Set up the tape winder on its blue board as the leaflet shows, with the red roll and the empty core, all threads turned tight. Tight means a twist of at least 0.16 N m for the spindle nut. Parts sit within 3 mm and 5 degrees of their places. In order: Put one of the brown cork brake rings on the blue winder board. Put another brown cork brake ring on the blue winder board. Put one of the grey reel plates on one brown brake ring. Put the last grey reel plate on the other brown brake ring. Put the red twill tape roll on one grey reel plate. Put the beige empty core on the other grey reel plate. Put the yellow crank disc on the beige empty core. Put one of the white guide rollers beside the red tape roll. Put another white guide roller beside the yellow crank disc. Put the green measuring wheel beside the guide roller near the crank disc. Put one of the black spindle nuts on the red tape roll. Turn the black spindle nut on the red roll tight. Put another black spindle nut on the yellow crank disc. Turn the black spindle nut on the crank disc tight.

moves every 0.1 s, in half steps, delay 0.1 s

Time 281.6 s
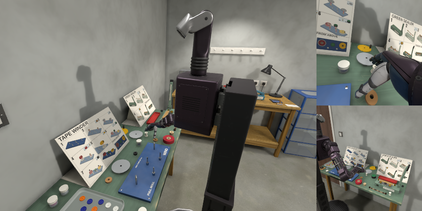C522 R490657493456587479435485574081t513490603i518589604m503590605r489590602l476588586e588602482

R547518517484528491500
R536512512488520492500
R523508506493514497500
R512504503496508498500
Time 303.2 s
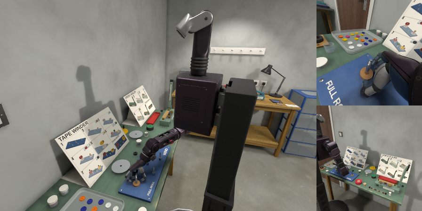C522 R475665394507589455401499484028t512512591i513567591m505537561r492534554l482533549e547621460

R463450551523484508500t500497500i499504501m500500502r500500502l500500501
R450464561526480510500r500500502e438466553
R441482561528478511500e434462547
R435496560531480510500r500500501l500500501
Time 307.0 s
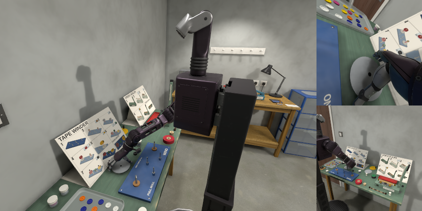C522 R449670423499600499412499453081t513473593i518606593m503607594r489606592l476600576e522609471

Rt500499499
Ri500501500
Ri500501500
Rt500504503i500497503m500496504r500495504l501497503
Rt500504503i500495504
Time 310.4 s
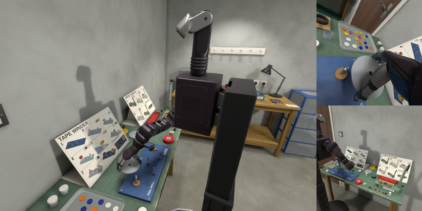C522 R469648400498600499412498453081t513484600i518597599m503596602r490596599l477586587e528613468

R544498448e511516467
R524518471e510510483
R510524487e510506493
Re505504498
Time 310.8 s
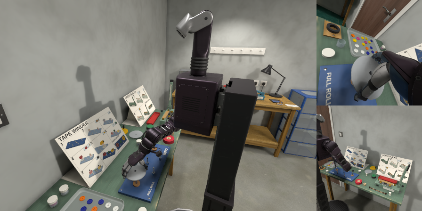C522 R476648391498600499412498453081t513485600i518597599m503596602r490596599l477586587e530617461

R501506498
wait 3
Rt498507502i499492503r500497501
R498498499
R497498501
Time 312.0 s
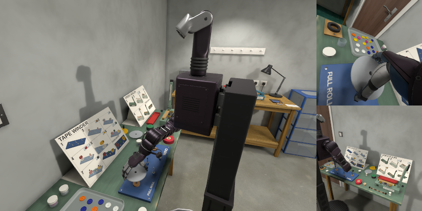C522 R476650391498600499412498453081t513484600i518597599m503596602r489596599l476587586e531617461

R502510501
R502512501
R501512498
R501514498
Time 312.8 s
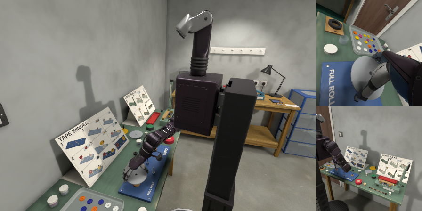C522 R477654391498600499412498453081t513484600i518597599m503596602r489596599l476588586e532618461

hold
R499514497
R499528497
R499544497
R498550499
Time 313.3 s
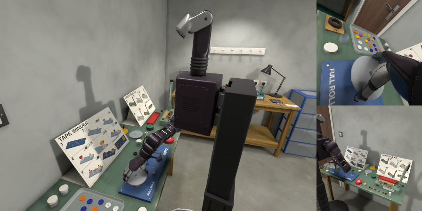C522 R477656391498600499412498453081t513484600i518597599m503596602r489596599l476588586e533618460

R500542500
R500526500t498507502i498491503m501494501r502497501
R500512500
hold
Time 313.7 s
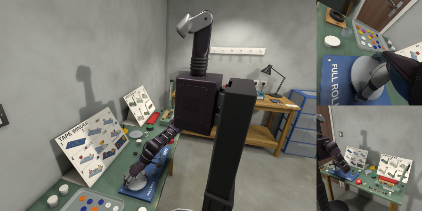C522 R477664391498600499412498453081t513484600i518597599m503596602r489596599l476588586e535619459

R501500498500502500500
hold
hold
hold
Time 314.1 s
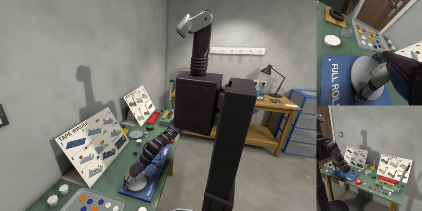C522 R477665391498600499411498454081t513483600i518597600m503596602r490596599l476588586e535619459

Rt499505502i499494503m501497501r500498501
Rt500501501i500498501m500499501r500499500l500501500
Rt500499499i500501499m500501499r500501499
R498502499t499498498i500503497m500503497r500504498l500503498
Rt504495496i500506496m500506495r500507496l500505496
Rt499490493i500511492m500511492r500508494l499513489
Rt499492494i500507495m500508494r500507494
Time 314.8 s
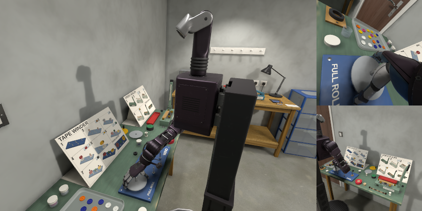C522 R477665391498600499411498454081t514478597i518601596m503600599r490601596l476591583e535619459

Rt498496497i500502499m500504497
R501496498l500503497
R500486500r500501500
R501470503500502500500t500501500e492494507
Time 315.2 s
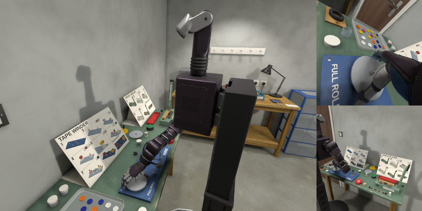C522 R477664391498600499411498454081t512472593i518606594m503606594r490606591l475602574e535619459

R499452511500506500500e493492515
R500442529500512500500e499492522
R502452563500518500500e516490542
R504468592500522500500
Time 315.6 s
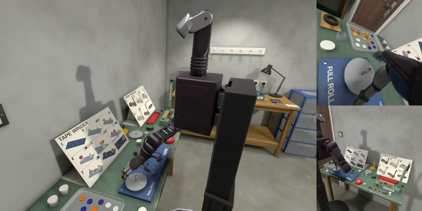C522 R477655395498600499409498459081t512473593i518605594m503606594r490607591l475602574e535618462

R504488610502524501500
R505502614500524500500
R506508615501522498500
R504508616501522498500
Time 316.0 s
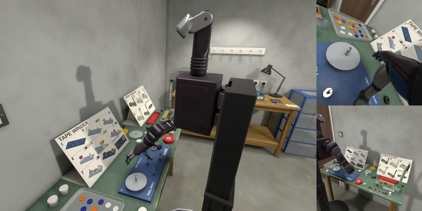C522 R478653417498600499403498474081t512473593i518605594m503606594r490607592l475602574e543614474

R501508617502524501500e543460564
R497508616502524501500
R490508617502524501500
R484508616500524500500
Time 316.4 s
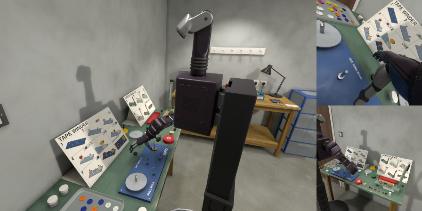C522 R478655444498600500400498492081t512473593i518605594m503606594r490607592l475602574e554605489

R477508613500524500500
R471506612500524500500
R464506611501524498500
R461506608502522501500
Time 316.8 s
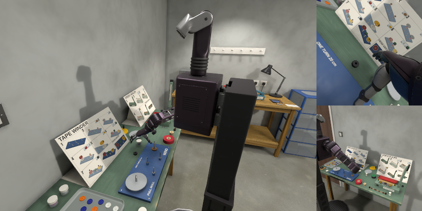C522 R474656464498600500400498506081t512473593i518605594m503606594r490607592l475602574e556600494

R459506609502522501500
R459506609500524500500
R458504611500524500500e470480513
R460504607502522501500e466482511
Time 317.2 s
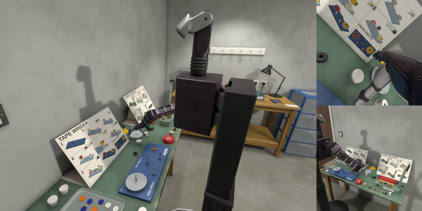C522 R466657486498600500402498522081t512473593i518605594m503606594r490607592l475602574e553596498

R464504593502520501500
R470504574502518501500
R479502556502514501500
R485500542502510501500
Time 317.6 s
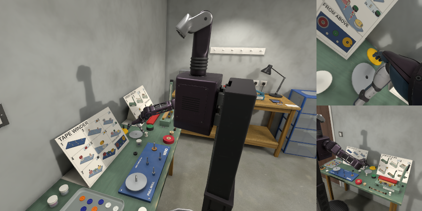C522 R459658504498600500406498534081t512473593i518605594m503606594r490607592l475602574e546594499

R493500521
hold
hold
hold
hold
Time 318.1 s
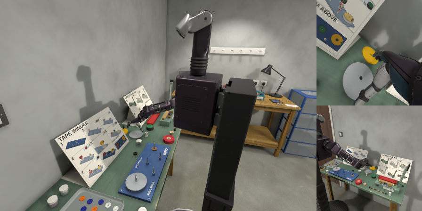C522 R458658508498600501407498537081t512473593i518605594m503606594r490607592l475602574e544593499

hold
R502498496
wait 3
R501518498
R502538496499500497500
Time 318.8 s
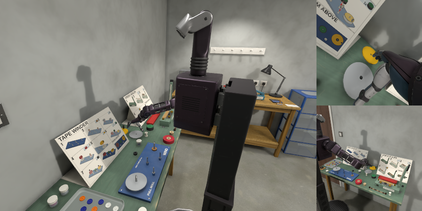C522 R458658508498600501407498537081t512473593i518605594m503606594r490607592l475602574e544593499

R502552496
R500550496
R502540496
R502526496
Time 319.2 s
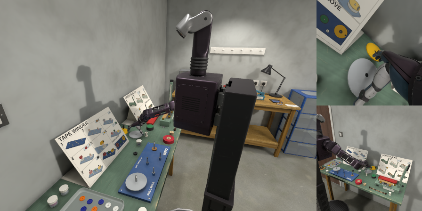C522 R458668507499600500407499537081t512473593i518605594m503606594r490607592l475602574e541597495

R501514498
hold
hold
hold
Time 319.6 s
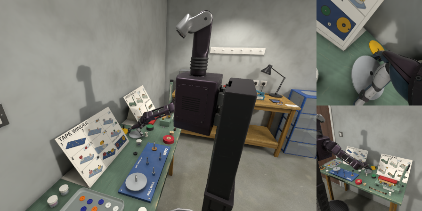C522 R458671507499600500407499537081t512473593i518605594m503606594r490607592l475602574e541598494

Rt500503502i500494504m500495504r500495504l501495505
Rt500504503
Rm500495504r500495504
hold
Rt500502502
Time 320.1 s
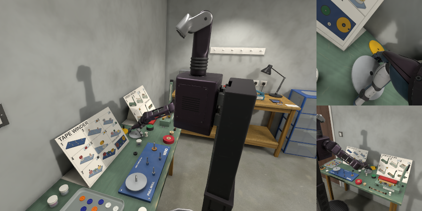C522 R458671507499600500407499537081t512476595i518600598m503602598r490602595l476598578e541598494

hold
Rt500499500i500499501m500499501
Rt500504502i500496502m500497501
Rt500501500i499500500m500499500
Ri500501499m500501499
Ri500502499
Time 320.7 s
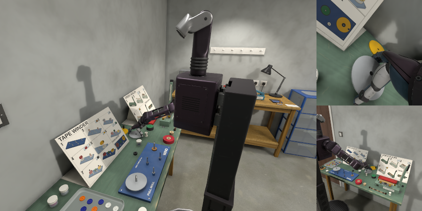C522 R458671507499600500407499537081t513480598i518598599m503599600r490601596l476597579e541598494

Rt500499500
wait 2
Rt500505503i500495503m500495503r500494504l500496504
hold
Ri500495503m500495503r500493504l500495504
Rt500499499i500501500m500495503r500493503l500496503
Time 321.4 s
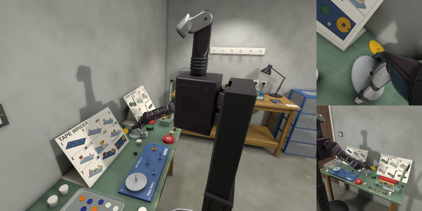C522 R458671507499600500407499537081t512481599i518597600m503597601r490596600l476594582e541598494

Rt500502500i500498501m500499500r500497501l500496503
Rt500508503i500496502m500498500
Rt500513504i500493502m500497500r500497501
Rt500511504m500496501
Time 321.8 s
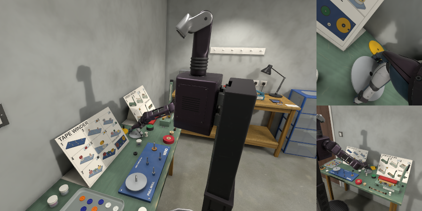C522 R458671508499600501407498537081t513481599i518596600m503597601r490594601l476590585e541598494

R501494498t499512504i499491503m500494502r500495501l500498501
R501484498t498510503m500493502
R504468491500498500500
R514456480500496500500i499493503m501495501r501497501
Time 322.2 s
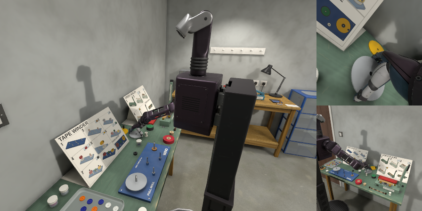C522 R458670508499600500407499537081t514483600i518595601m503596602r489593600l476587586e541598495

R528452462500494500500
R546456442500488500500
R558462427500486500500
R563464421500484500500t497508502i499490503m501493502r501495502e561480517
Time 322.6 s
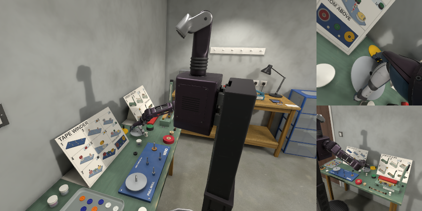C522 R463661501499600501406499533081t514484600i518596601m503596602r489594600l476587586e549595498

R564464419500484500500
R564466419500484500500
R564468419498484499500t496508502i499492503r501494502
R565466420498482499500
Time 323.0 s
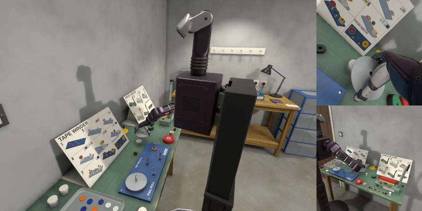C522 R476654486498600501403498523081t514484600i518595601m503596602r489594600l476587586e561592500

R565466422498482499500
R563466421500484500500
R557474423500484500500
R551484433498486499500
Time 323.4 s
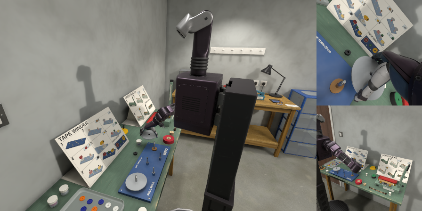C522 R489647470498600501401498512081t513484600i518595601m503596602r489594600l476587586e570589501

R537500453499490497500
R521518474501494498500
R508524488500496500500
hold
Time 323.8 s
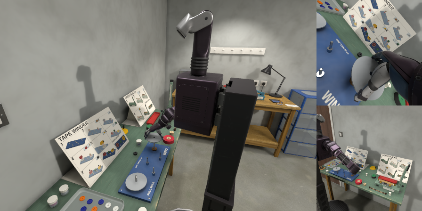C522 R496647460498600501400498505081t513484600i518595601m503596602r489594600l476587586e574590499

hold
Rt497507502r502493502
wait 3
R496500498
hold
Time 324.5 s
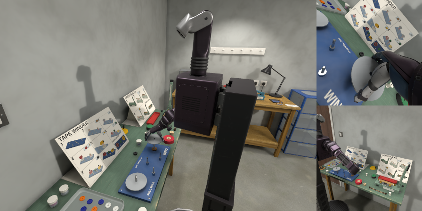C522 R497649460498600500400498504081t513483600i518595601m503595602r490593601l476587586e574591499

hold
hold
R498500499
R498504499498500499500
R498508499496500500500
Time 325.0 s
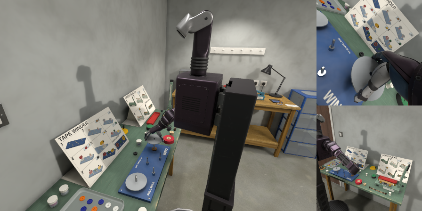C522 R496649460498600500400498504081t513483600i518595601m503595602r490593601l476587586e574591499

R500512500496500500500
R501512498
R501512498e497498503
R499512497t498508502m501495501r500493502
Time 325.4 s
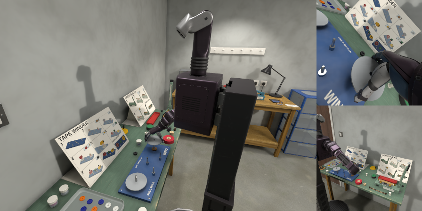C522 R496651460498600498400498504081t513483600i518595601m503595602r490593601l476587586e574591499

R498510499
hold
hold
hold
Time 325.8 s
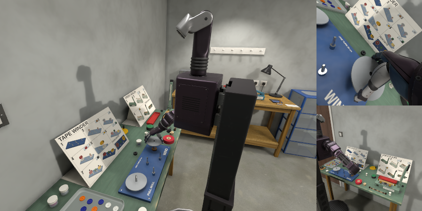C522 R496653460498600498400498504081t513483600i518595601m503596602r489593601l476587586e573591499

R498514499
R498530499
R499546497
R499554497
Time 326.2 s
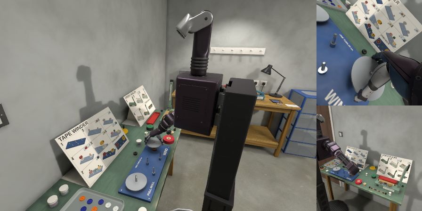C522 R496657460498600498400498504081t513483600i518595601m503596602r489593601l476587586e573592498

R499546497
R499528497
R498512499
hold
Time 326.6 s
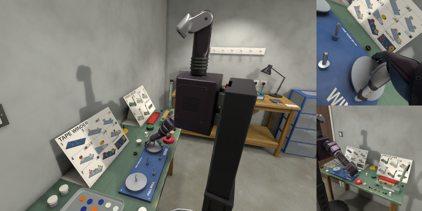C522 R496665460498600498400498504081t513483600i518595601m503596602r489593601l476587586e573596495

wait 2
Rt499504501i499496502m500497501r501497501
R501500498t499500500i500500501m500500501r500500501
Rt499498499i500502499m500502499r500502499l500502499
Rt499496498i500503497m500504497r500503498l500505497
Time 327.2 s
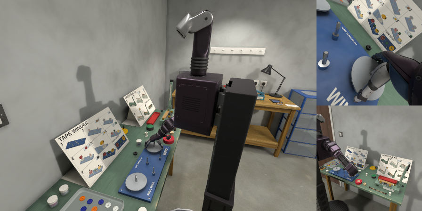C522 R496665460498600498400498504081t513482600i518597601m503597602r489595601l476587586e573597495

Rt502492495i500508493m500508493r500510492l499511492
Rt502490493i500511491m500509493r501508494l500509492
Rt497494494i500509491r500507494
Rt498498497i500502497m500502498r500504497l500504496
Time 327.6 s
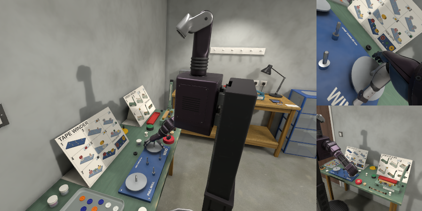C522 R496665460498600498400498504081t515473594i518606594m503605596r490603594l476597579e573596494

Rt499501500r500503498
Ri500498502
R498494499500502500500l499503497
R498486499499506502500l499503497
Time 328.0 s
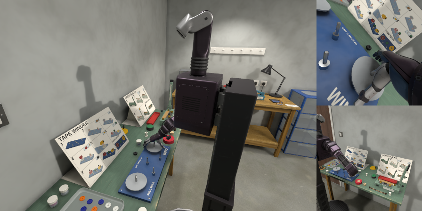C522 R496665460498600498400498504081t513473593i518606593m503606594r489606592l476599577e573596494

R500474500498512504500l499503497
R502464501496520505500
R504458502494526508500l500501499
R508456506493532510500
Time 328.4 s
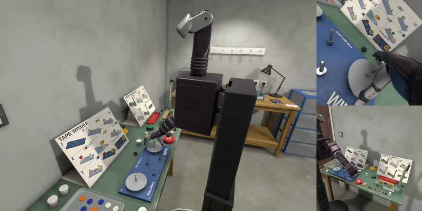C522 R497659460495600496401496514081t513473593i518606594m503606594r490606592l475602574e575596494

R513462510493536510500
R518472513493538510500
R521486516492538512500
R524496520492538512500e535494485
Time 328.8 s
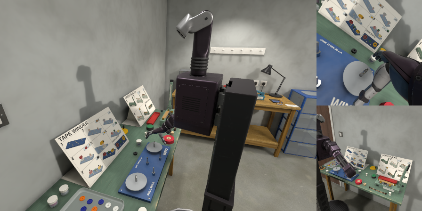C522 R499652463486599493408490538081t513473593i518605594m503606594r490606592l475602573e582595493

R525502522493538510500e534496485
R527504523493538510500e533498482
R528506521493538510500e534500478
R528506521493538510500e532500477
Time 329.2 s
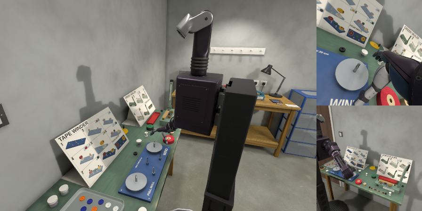C522 R505653468475597492424486564081t513473593i518605594m503606594r490606592l475602573e590594488

R527506523493540510500e531500477
R527506523492540512500e529502476
R528506521494538513500e527502475
R528506521495538511500
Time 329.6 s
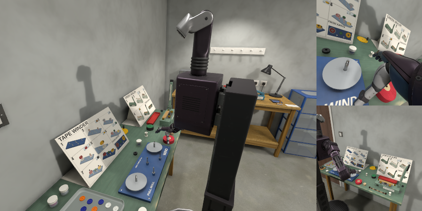C522 R510653472467594495443485581081t513473593i518605594m503606594r490606592l475602573e595594485

R528506521493538510500
R527506523493538510500
R527506523493538510500
R526506521493538510500
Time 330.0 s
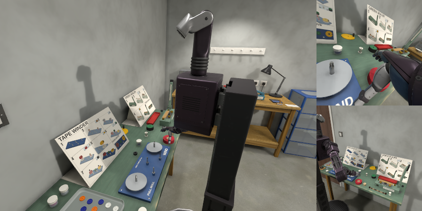C522 R515654477459591500467486593081t513473593i518605594m503606594r490606592l475602573e600595480

R526506521493538510500
R526506521492538512500e521510459
R525506522492538512500e523514451
R526506521493540510500e522518438
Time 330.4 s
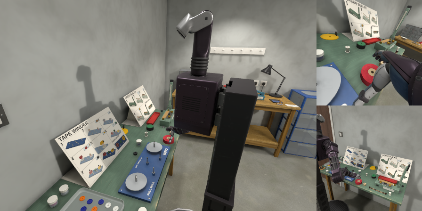C522 R521655482453588506493489599081t513473593i518605594m503606594r490606592l475602573e604596473

R526506521493540510500e518518436
R526506521493538510500e513516442
R523506522493536510500e512516441
R519504520494532508500e505516445
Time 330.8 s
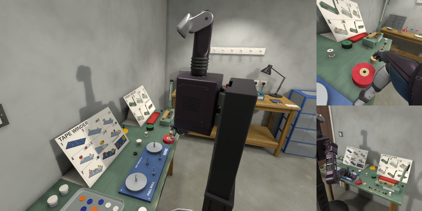C522 R526657487449585515520495598081t513473593i518605594m503606594r490606592l475602573e607599461

R516504514495526506500e502512457
R511502509497518505500e501510470
R506502505498512504500e499508478
hold
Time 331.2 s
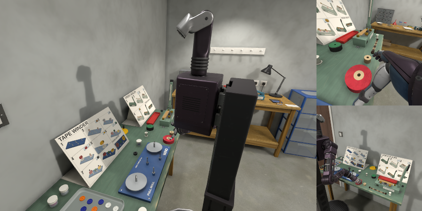C522 R530657490448583520536500593081t513473593i518605594m503606594r490606592l475602573e608602452

hold
hold
R490508502t500504503i500495504m500496504r500495504l501495505
R482518505t500505504
R476530509i500494504m500495504r500495504
